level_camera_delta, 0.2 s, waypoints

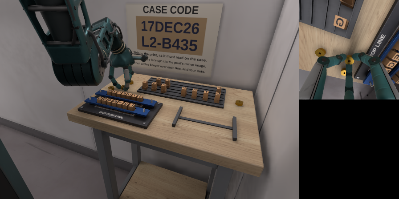R -112 324 686, 0 100 0, -56 0 -83, 20, tips 0 -17 152, 16 9 152, -17 10 153. Base. Camera 354, -1 50 87, 100 1 0

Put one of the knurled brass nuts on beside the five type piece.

R479453477499486500485t500508497i492495496m510493495 B500500500
